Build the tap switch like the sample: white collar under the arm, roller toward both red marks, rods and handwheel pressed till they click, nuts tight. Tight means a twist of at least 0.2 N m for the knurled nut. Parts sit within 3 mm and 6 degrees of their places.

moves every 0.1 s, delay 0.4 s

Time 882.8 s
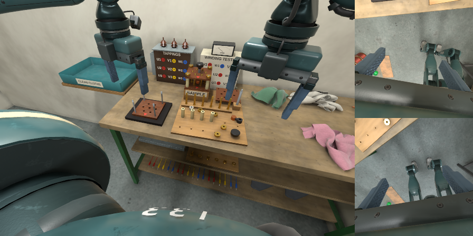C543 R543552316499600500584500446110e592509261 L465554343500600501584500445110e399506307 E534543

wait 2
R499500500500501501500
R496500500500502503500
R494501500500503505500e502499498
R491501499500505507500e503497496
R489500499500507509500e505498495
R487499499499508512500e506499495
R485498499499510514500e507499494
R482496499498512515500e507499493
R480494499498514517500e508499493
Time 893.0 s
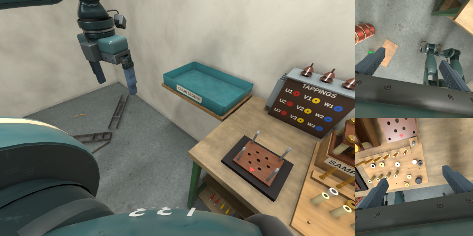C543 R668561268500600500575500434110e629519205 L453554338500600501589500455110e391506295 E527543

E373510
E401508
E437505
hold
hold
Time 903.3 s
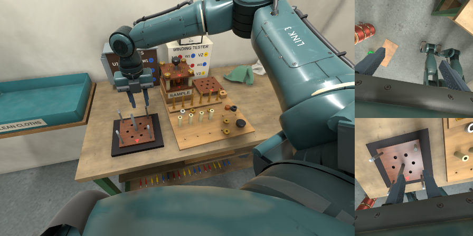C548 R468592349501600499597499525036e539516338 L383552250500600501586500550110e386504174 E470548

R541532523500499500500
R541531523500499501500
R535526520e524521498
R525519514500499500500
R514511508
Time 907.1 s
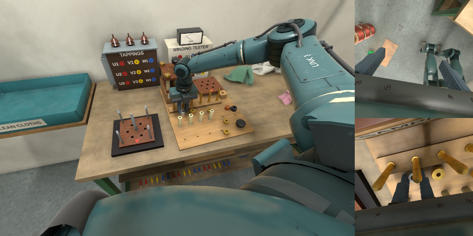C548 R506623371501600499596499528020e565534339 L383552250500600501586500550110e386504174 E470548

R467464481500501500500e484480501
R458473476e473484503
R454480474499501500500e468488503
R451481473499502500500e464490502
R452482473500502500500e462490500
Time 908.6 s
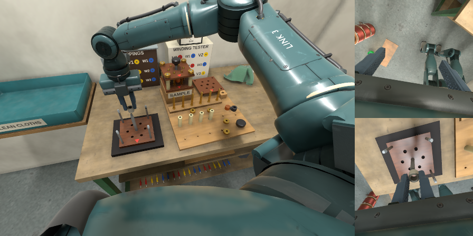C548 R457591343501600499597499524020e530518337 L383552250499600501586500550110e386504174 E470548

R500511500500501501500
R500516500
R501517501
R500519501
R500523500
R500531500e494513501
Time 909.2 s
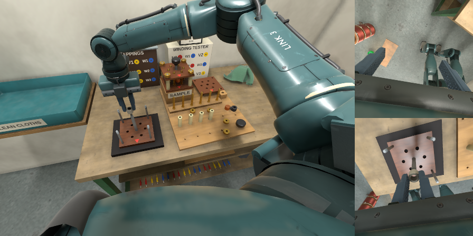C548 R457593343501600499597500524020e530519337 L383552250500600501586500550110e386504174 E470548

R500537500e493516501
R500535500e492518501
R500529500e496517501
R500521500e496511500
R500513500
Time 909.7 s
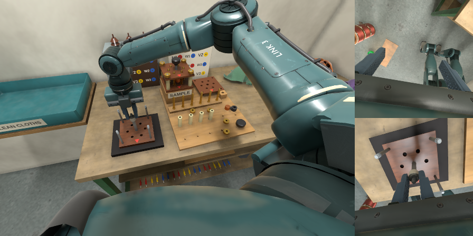C548 R457604343500600499597500523020e528525338 L383552250499600501586500550110e386504174 E470548

R500506500
hold
hold
R500500500500500500511
hold
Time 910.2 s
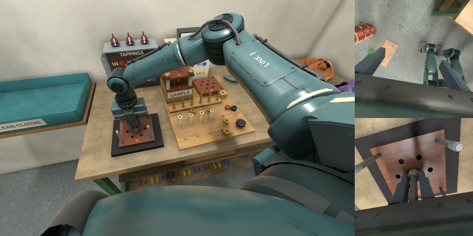C548 R457618343500600499597500523020e525532338 L383552250500600501586500550110e386504174 E470548

hold
R500500500
R500495500
R500487500
R500472500
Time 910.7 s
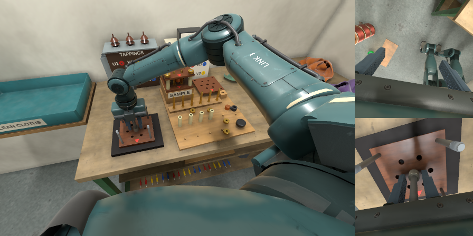C548 R457618343500600499597500523031e525532338 L383552250500600501586500550110e386504174 E470548

R500457500
R504449501e511471498
R512448503
R524457507500500500538
R538473512499502500500
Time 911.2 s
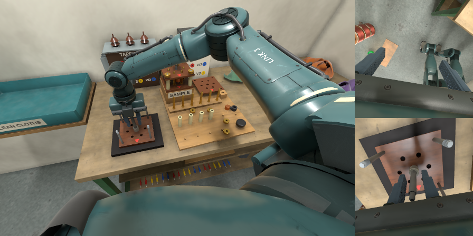C548 R457610343500600500597500523031e527529338 L383552250500600501586500550110e386504174 E470548

R548492516499504499500
R552506517500505499500e546500501
R553513517500506500500e545504499
R553516517500507500500e547506496
R553517518500508500500
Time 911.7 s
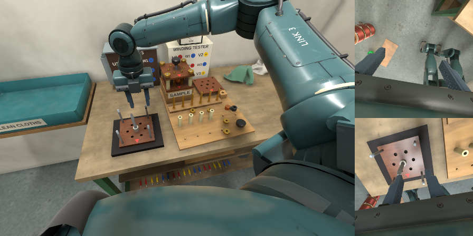C548 R469589347500600499598501521048e540517338 L383552250500600501586500550110e386504174 E470548

R553516518500508499500
R553516517500508499500
R553516517500508499500e540510487
R553516517500508500500e537514486
R552516517500509500500e537519484
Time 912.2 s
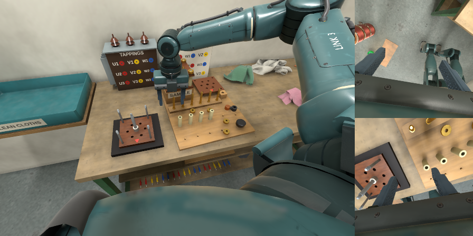C548 R497596356500600499600500509069e564520337 L383552250500600501586500550110e386504174 E470548

R553516517500509500500e532518484
R553516518500508499500
R553515518500507499500
R553516517500507499500
R553516517500507500500
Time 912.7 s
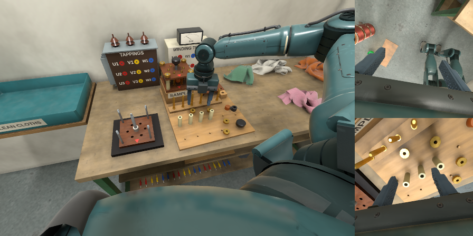C548 R524605365500600499600500494069e585528331 L383552250500600501586500550110e386504174 E470548

R551516517500506500500
R543513514500504500500
R532509510
R519505506501501499500
R507502503501501499500
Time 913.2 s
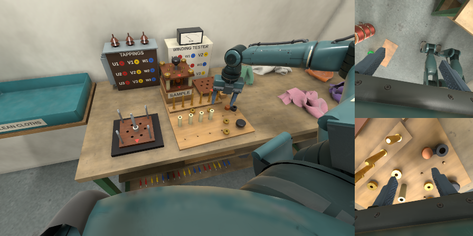C548 R552613375500600499598500481069e598534322 L383552250500600501586500550110e386504174 E470548

R501500501
hold
hold
hold
R499506500
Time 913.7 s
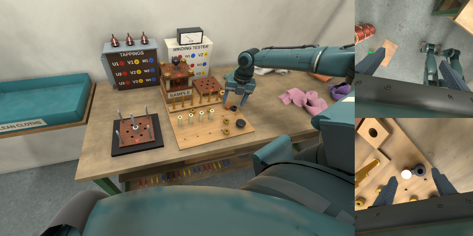C548 R564617379500600499598499478069e601536319 L383552250500600501586500550110e386504174 E470548

R499513500
R500516500499500500500
R500515501
R500511501
R500506500
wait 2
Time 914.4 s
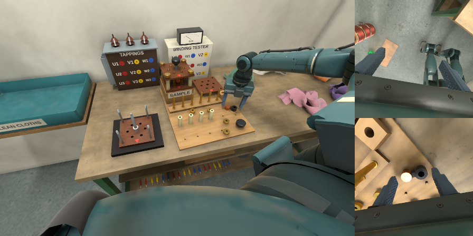C548 R564621379501600499598499478069e600537320 L383552250499600501586500550110e386504174 E470548

R500500500500500501460
R500500500500500501460
R500500500500500500460
R500500500500500500460
R500500500500500500490
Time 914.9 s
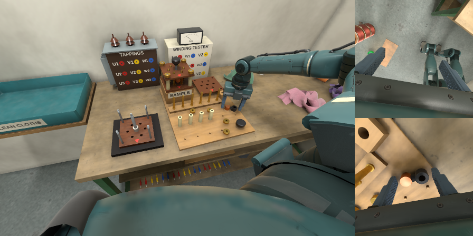C548 R564624379500600498598499478069e599537321 L383552250499600501586500550110e386504174 E470548

R500500500500500500490
R500500500500500500490
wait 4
R498492500
R493485499500499500500
R478482497500494500500
R463484495500488500500
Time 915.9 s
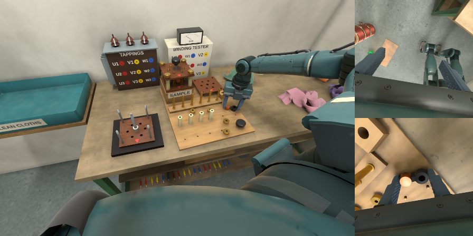C548 R564624379500600498598500478055e599538321 L383552250500600501586500550110e386504174 E470548

R455486495500483500500
R454488495500481500500
R458490494500481500500e480493515
R460490494500480500500e480492514
R463490495500480500500e480493513
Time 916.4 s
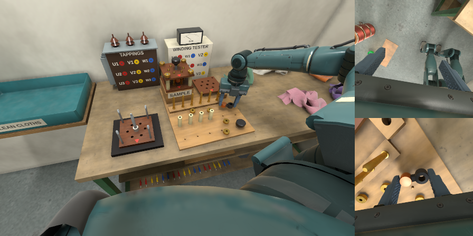C548 R555618378500600499599500486055e598536322 L383552250499600501586500550110e386504174 E470548

R464491494500480501500
R466492494500480501500
R468492493500480500500
R469492492500481500500
R469492492500481500500
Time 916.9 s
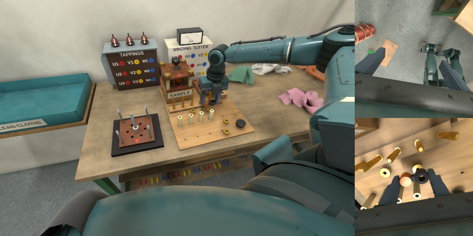C548 R533612375501600499598500522055e588533330 L383552250499600501586500550110e386504174 E470548

R470492491500480500500
R470492491500480500500e481493507
R470492490500480501500e480494507
R471491489500481501500e481494506
R472492488500481500500
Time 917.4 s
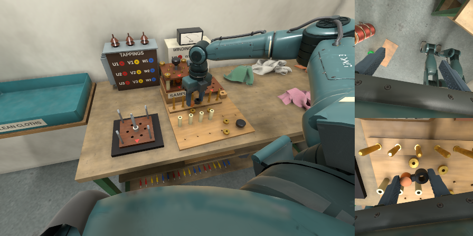C548 R516608371500600499584500555055e578532335 L383552250499600501586500550110e386504174 E470548

R471492488500481500500
R471492487500481500500
R472492486500481500500
R471492484500480500500
R471492483500480501500
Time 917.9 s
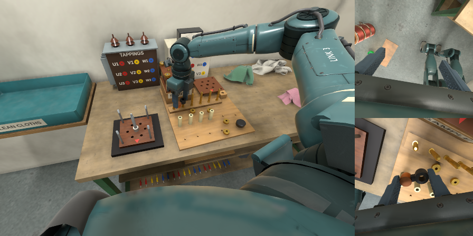C548 R501604365500600499559501581055e568529338 L383552250499600501586500550110e386504174 E470548

R470492482500480501500e476493502
R469491481500480500500
R467490479500481500500
R464490478500481500500
R462490476500481500500
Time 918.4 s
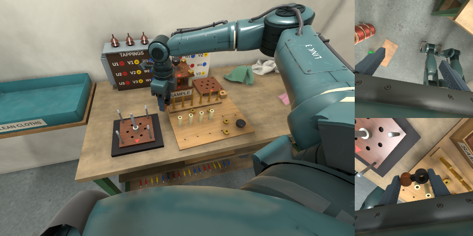C548 R486600357500600499527501596055e557528340 L383552250499600501586500550110e386504174 E470548

R460489476500482501500
R468491480500487501500e471495496
R478494486500492500500
R489496493500496500500
hold
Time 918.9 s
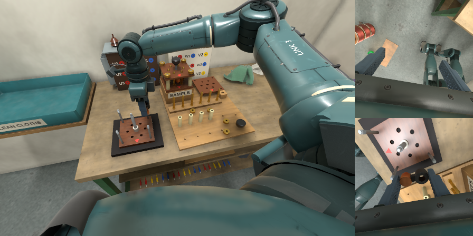C548 R468595346501600499491501600055e541525340 L383552250499600501586500550110e386504174 E470548

hold
hold
R499506499
R499513499501500500500
R499518499
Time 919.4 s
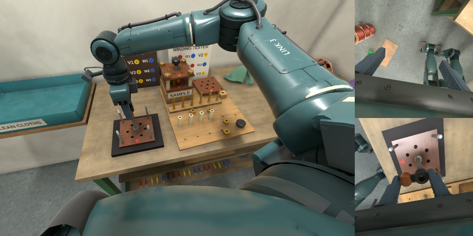C548 R458592339501600499477501597055e532524339 L383552250499600501586500550110e386504174 E470548

R500520500
R500525500
R500531500
R500533500e494513500
R500531500
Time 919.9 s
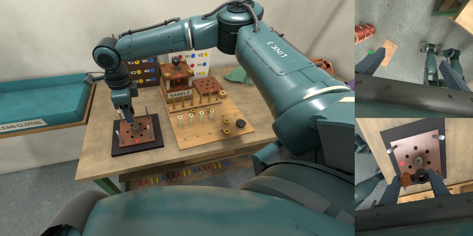C548 R458597339501600500477500597055e531526339 L383552250500600501586500550110e386504174 E470548

R500524500
R501516500
R500507500
hold
hold
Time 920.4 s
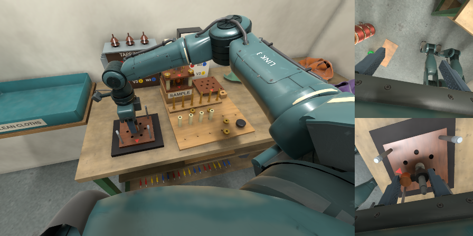C548 R458612339501600500477501597055e529533339 L383552250500600501586500550110e386504174 E470548

hold
R500502500500499500510
hold
hold
R500499500
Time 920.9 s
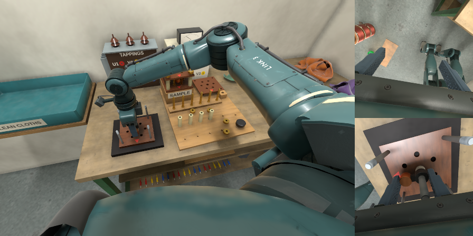C548 R458616339501600500477500597055e528535339 L383552250499600501586500550110e386504174 E470548

R500495500
R501487501
R504476504
R509465508
R514464513500504500460
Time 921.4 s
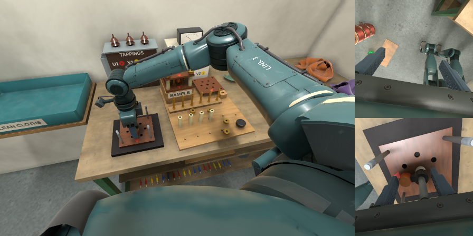C548 R458616339501600500476500597065e528536339 L383552250500600501586500550110e386504174 E470548

R517473516499510500460e518483501
R518485517499515499461e516490501
R516491517500518500500e515495501
R515496515500519500500e514498501
R515499514500519500500e511499501
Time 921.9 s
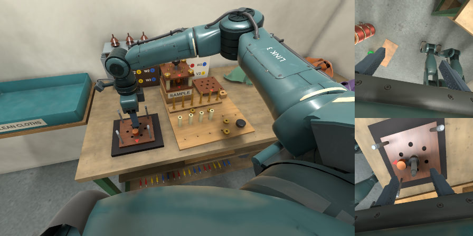C548 R462602343500600500480500598059e534529340 L383552250500600501586500550110e386504174 E470548

R514500514500519500500e510500501
R513501513500518500500e511498500
R513501512500518500500e509498500
R513501512500519500500e510499500
R512501512500519500500e509500500
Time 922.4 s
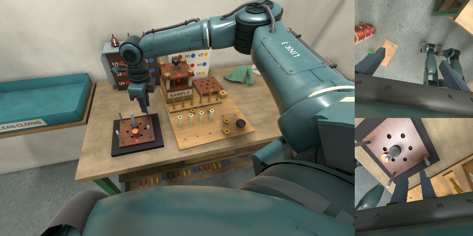C548 R469598351500600499509501600024e542526340 L383552250500600501586500550110e386504174 E470548

R512501511499519500500e508500500
R512501511499519500500e508501500
R512500512500519500500
R512501512500518499500
R512501512500518499500
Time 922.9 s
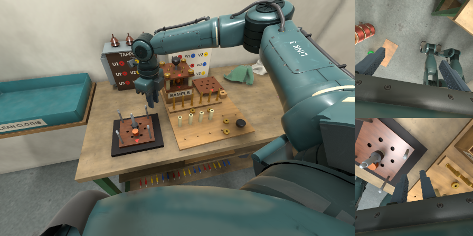C548 R477599358500600499545501589024e547526340 L383552250500600501586500550110e386504174 E470548

R512501512500518500500
R513501513500518500500
R514501513500518500500
R514501513500518500500
R515501515500518500500
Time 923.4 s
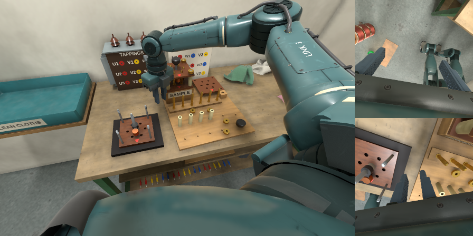C548 R482599363501600498570501571024e551526340 L383552250500600501586500550110e386504174 E470548

R517502516500518500500
R516502515500515500500e507499499
R513501513500511500500
R507500508500506500500
R503500503
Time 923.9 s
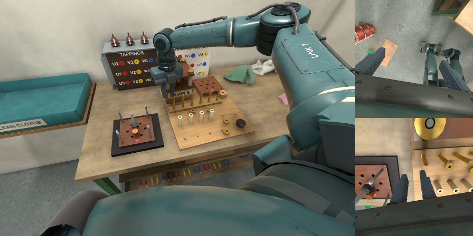C548 R490600371500600498591501541024e556527340 L383552250499600501586500550110e386504174 E470548

hold
hold
hold
hold
R500505500
